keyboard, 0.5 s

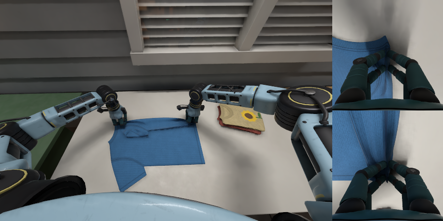R 147 563 370, 0 100 -1, -3 1 100, 0, tips 18 -8 131, 19 8 133, -19 7 132, -19 -10 131. L -262 564 355, 0 100 0, -4 0 100, 0, tips 18 5 131, 19 -11 131, -19 -10 129, -19 7 129. Base. Head 8 52. Camera 581, 0 79 62, 100 0 0

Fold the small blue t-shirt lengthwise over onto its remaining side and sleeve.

R> d1 r29 s13 x1 L> a1 r29 s12
